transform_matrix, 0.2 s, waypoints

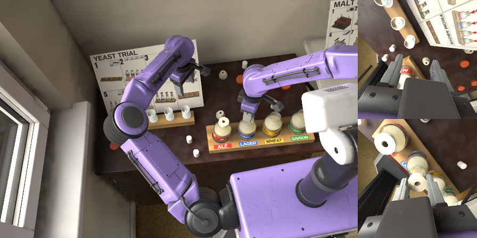R 411 16 197, 0 1 -100, 82 -58 0, 37. L 561 219 227, 0 0 -100, 71 -71 0, 58. Base. Camera -92 247 1193, 47 2 -88, -17 -98 -11
right matrix: 0.578 0.816 0.002 0.411 0.816 -0.578 0.008 0.016 0.008 -0.003 -1.000 0.197; gripper: 0.037
left matrix: 0.709 0.706 -0.001 0.561 0.706 -0.709 0.000 0.219 -0.001 0.000 -1.000 0.227; gripper: 0.058
base: 0.000 0.000 0.000

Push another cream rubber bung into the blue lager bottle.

right matrix: 0.579 0.816 0.002 0.410 0.816 -0.579 0.009 0.015 0.009 -0.003 -1.000 0.176; gripper: 0.000
left matrix: 0.706 0.708 -0.001 0.561 0.708 -0.706 -0.005 0.219 -0.004 0.003 -1.000 0.227
